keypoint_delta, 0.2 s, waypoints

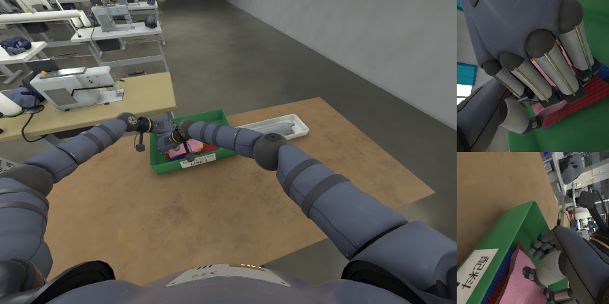R -266 560 445, -15 89 43, -96 -2 -28, 23, tips 15 28 125, 21 66 126, 4 66 126, -13 66 122, -27 69 109. L -295 560 543, -11 89 44, -96 2 -28, 23, tips 15 -28 125, 21 -66 126, 4 -66 125, -13 -66 122, -27 -68 109. Base. Head 0 52. Camera 618, 0 79 61, 100 0 0

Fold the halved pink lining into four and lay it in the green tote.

R495499497505498504495498501t500496500i500503500m500502500r500504500l500503500 L495498498494501499505500502t500503500i500496500m500496500r500496500l500496500 B500500500
